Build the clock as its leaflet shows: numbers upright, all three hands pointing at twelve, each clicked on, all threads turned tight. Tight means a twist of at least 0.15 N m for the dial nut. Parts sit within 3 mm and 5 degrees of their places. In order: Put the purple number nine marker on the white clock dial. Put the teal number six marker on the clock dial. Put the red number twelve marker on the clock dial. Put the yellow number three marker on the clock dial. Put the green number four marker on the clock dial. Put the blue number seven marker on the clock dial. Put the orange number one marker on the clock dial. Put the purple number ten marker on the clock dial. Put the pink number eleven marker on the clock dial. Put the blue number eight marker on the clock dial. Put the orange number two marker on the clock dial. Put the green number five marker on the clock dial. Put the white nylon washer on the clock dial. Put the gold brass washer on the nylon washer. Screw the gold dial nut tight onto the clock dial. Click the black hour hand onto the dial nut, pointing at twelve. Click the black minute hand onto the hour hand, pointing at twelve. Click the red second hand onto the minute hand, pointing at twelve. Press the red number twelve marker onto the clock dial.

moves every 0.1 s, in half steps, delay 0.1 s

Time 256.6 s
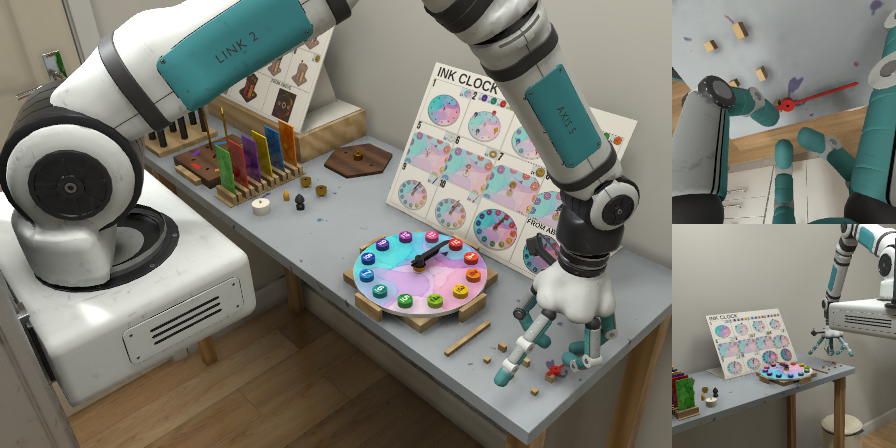C534 R567669412491600496580505441026t500480632i611464631m512517633r488517632l388463629e512526400

hold
hold
hold
R498498502
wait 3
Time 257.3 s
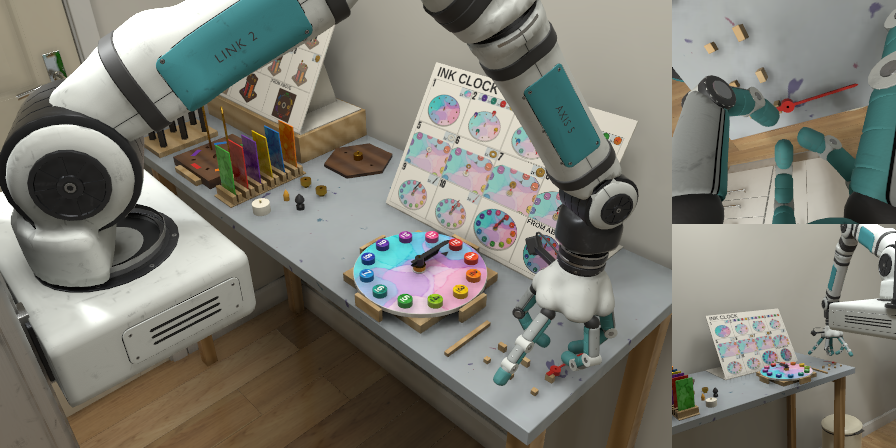C534 R566669413491600496580504441026t500480632i611464631m512517633r488517632l388463629e512526401

R498516498
R498532498
R498536498
R500530498
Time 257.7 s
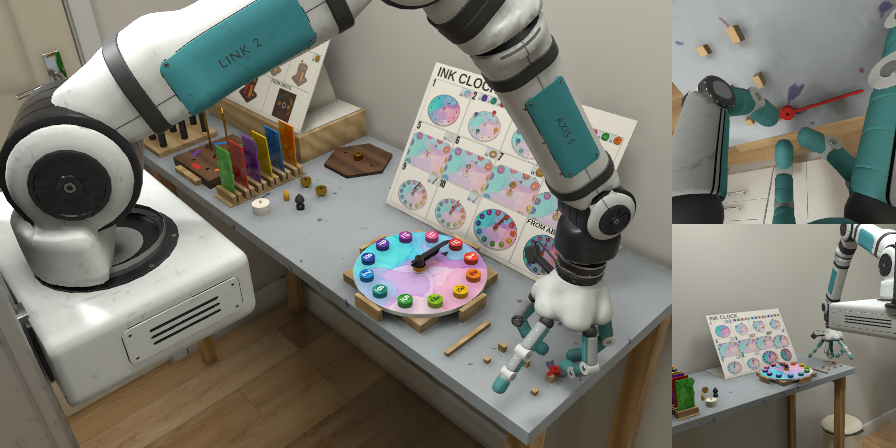C534 R566675413491600496580505441026t500480632i611464631m512517633r488517632l388463629e514530401

R498524498
R498516500
hold
R498500500
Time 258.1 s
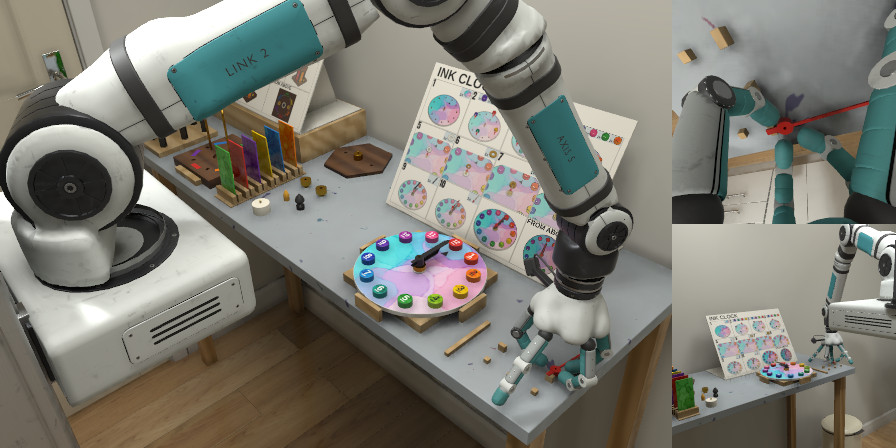C534 R567679413491600496580505441026t500480632i611464631m512517633r488517632l388463629e515533401

Rt500501500m499498500r501499500
Rt500504500m497496500r503496500
hold
Rt500504500m497496500r503496500
Rt500504500m497496500r503496500
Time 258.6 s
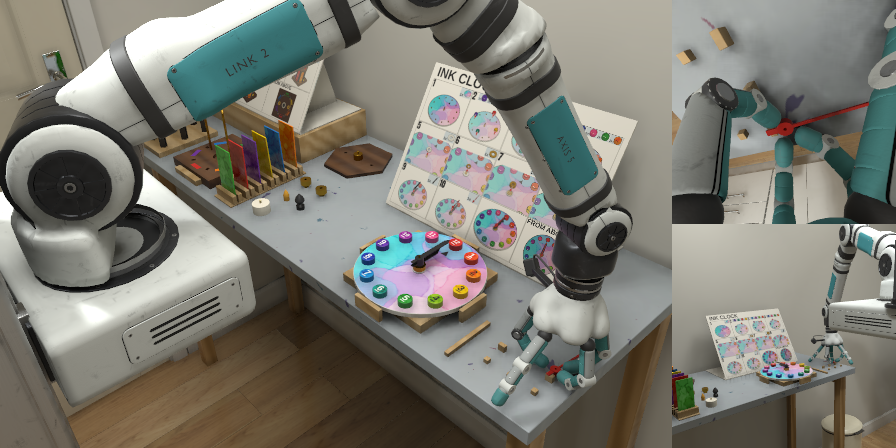C534 R566679413491600496580504441018t500483632i611464631m510514633r490514632l388463629e515533401

Rt500504500m497496500r503496500
Rt500504501m497496500r503496500
Rm499499500r501499500
Rt500501498i501500499m499498498r501499498l501501501
